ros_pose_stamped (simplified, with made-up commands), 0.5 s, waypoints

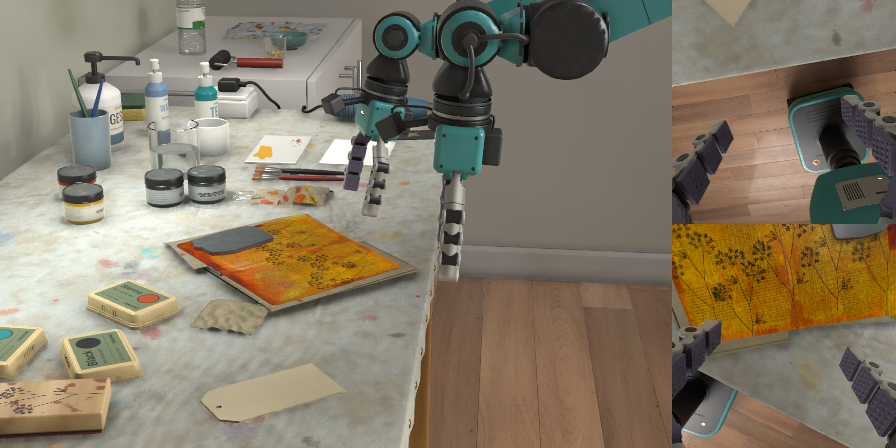R 634 -244 77, 22 5 -97, 24 -97 0, 116. L 527 154 145, 6 0 -100, -6 -100 0, 108. Camera 608 1341 608, 4 -94 -34, -100 -4 -1
right_pose: {position: {x: 0.6342, y: -0.2436, z: 0.0774}, orientation: {x: -0.986, y: -0.118, z: -0.114, w: 0.014}}
right_gripper: {position: 0.1160}
left_pose: {position: {x: 0.5269, y: 0.1539, z: 0.1453}, orientation: {x: -0.999, y: 0.029, z: -0.032, w: 0.001}}
left_gripper: {position: 0.1085}

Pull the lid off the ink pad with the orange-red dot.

right_pose: {position: {x: 0.7711, y: -0.1426, z: 0.0780}, orientation: {x: -0.927, y: -0.260, z: -0.261, w: 0.073}}
left_pose: {position: {x: 0.6705, y: 0.0885, z: 0.1449}, orientation: {x: -0.972, y: 0.151, z: -0.179, w: -0.026}}
left_gripper: {position: 0.1007}
